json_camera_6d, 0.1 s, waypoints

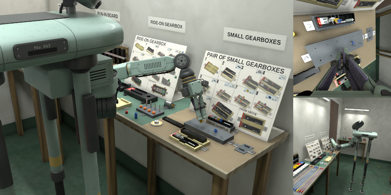R 230 79 1299, 31 95 -2, 37 -14 -92, 2. Base. Camera 628, -1 -93 -37
{"arm": {"position": [0.230, 0.079, 1.299], "rotation": [0.877, -0.276, 0.394, 0.370, -0.137, -0.919], "gripper": 0.002}, "base": [0.000, 0.000, 0.000]}

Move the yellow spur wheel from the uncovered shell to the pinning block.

{"arm": {"position": [0.237, 0.084, 1.312], "rotation": [0.810, -0.266, 0.522, 0.472, -0.232, -0.851], "gripper": 0.000}, "base": [0.000, 0.001, 0.000]}
